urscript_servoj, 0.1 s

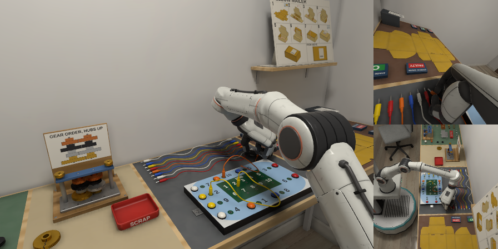R joints 15 43 54 -73 110 87, 687 -328 -3, 17 -14 -98, -66 -75 -1, 0, tips 25 53 154, 26 79 156, 9 62 96, -14 59 85, -31 57 77. Torso joints 296. Base. Camera 91 312 419, 84 -45 -31, -48 -88 -3
servoj([0.2680, 0.7421, 0.9504, -1.2786, 1.9283, 1.5154])
rq_move(255)
set_thumb([0.025, 0.053, 0.154])
set_index([0.026, 0.079, 0.156])
set_middle([0.009, 0.062, 0.096])
set_ring([-0.014, 0.059, 0.085])
set_little([-0.031, 0.057, 0.077])
set_torso([0.296])
set_base([0.000, 0.000, 0.0000])

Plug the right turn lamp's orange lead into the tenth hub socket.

servoj([0.2719, 0.7428, 0.9441, -1.2756, 1.9289, 1.4873])
set_thumb([0.025, 0.054, 0.153])
set_index([0.026, 0.077, 0.155])
set_ring([-0.015, 0.059, 0.085])
set_little([-0.030, 0.057, 0.078])
set_base([0.000, 0.000, -0.0001])
